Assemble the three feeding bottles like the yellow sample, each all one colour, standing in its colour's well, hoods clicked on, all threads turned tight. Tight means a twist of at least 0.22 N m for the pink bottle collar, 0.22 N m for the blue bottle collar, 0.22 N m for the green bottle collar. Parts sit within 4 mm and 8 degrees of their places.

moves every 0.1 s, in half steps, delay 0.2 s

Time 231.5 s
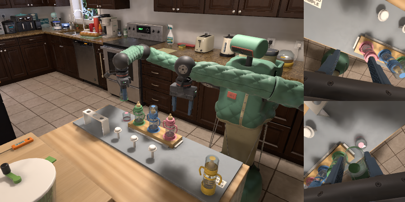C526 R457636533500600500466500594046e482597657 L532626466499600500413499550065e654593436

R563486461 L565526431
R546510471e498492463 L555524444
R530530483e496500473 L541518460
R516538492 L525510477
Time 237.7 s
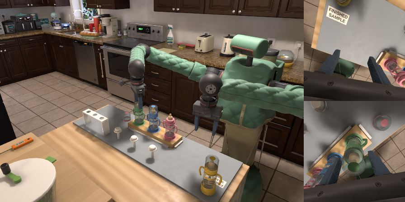C526 R476642521500600500466500594062e481595647 L552636444500600500413499550065e676602426

R477424526500512500500
R461448543501520502500
R446486559500528500500e500514531
R440524564500530500500e496528538
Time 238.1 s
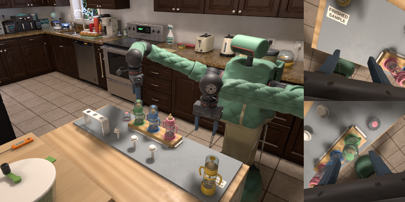C526 R472628524500600500472500596065e483591649 L552636444499600500413499550065e676602426

R445554560500528500500e493538537
R458574547501522502500e491542527
R471590532501518502500e490544520
R484592521500512500500e489540510
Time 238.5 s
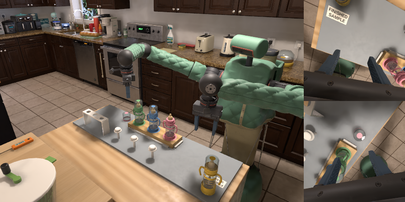C526 R460635537501600500492500600065e483596659 L552636444500600500413500550065e676602426

R491584513500506500500e490534503
R497570508e491526495
R500548504
R501524502
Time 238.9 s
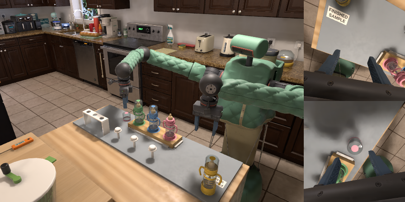C526 R456654541500600500499500600065e482605665 L552636444500600500413499550065e676602426

R503508501
hold
hold
hold
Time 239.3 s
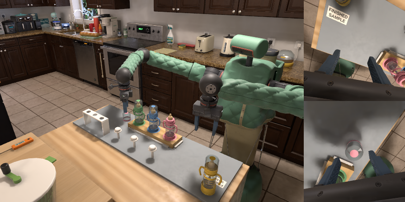C526 R456660541500600500499500600065e481608666 L552636444500600500413499550065e676602426

R504516498
R504536498
R503550501
R503552501e493510486
R503546501
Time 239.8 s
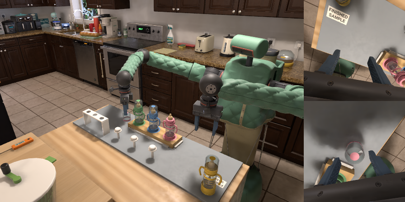C526 R456666541500600500499500600065e481609666 L552636444500600500413499550065e676602426

R503530501
R503514501
hold
hold
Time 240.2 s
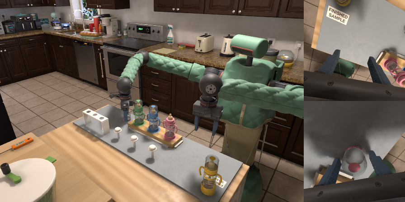C526 R456675541500600500499500600065e480612666 L552636444500600500413499550065e676602426

R504496500500502500473
hold
hold
hold
hold
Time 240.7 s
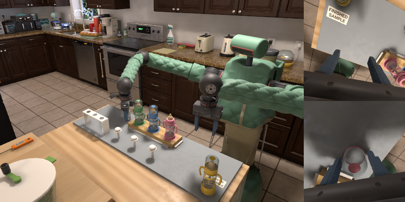C526 R456675541500600500500500600049e480612666 L552636444500600500413499550065e676602426

hold
R503490501
R503478501
R503456501
R503436501
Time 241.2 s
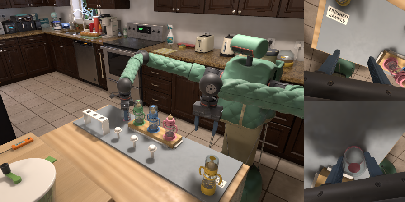C526 R456675541500600500500500600045e480612666 L552636444500600500413499550065e676602426

R502416499e503470483
R502404499500500500504e504466480
R507396497e504464476
R511394495e505462473
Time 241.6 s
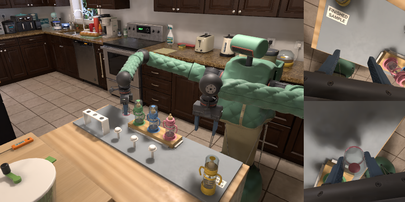C526 R456663541500600500500500600045e481609666 L552636444500600500413499550065e676602426

R518396487e503460465
R529404477e504456458
R541414465
R553428454
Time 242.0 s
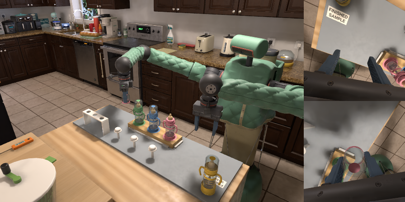C526 R457641540500600499500501600046e483601664 L552636444500600500413499550065e676602426

R564444445
R573460438e503460432
R575474435e506458429
R581482432e506464424
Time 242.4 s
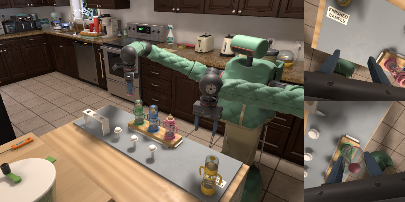C526 R468626530500600500500500600046e484592655 L552636444500600500413499550065e676602426

R582488430500498500500e505470422
R580492431e506472420
R580494431e508474419
R582494431e511476417
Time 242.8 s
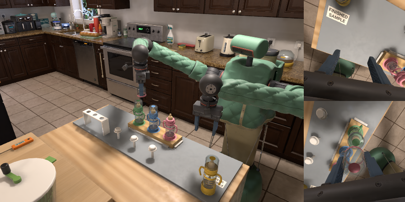C526 R484623516500600500500500600046e486583642 L552636444500600500413499550065e676602426

R582494430e514476413
R582496430e515478411
R577504434e514484413
R573516438e514490418
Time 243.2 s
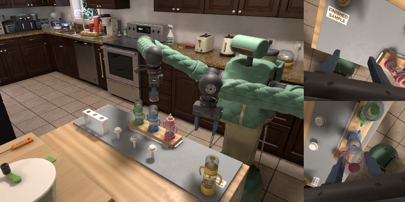C526 R500622501500600500499500600046e489577627 L552636444500600500413499550065e676602426

R560530449
R542542467
R524548482
R514550491
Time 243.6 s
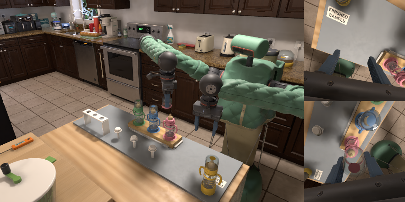C526 R515626488500600500500500600046e492573613 L552636444500600500413499550065e676602426

R507542497e494518478
R504528500
R504514503
R503506501
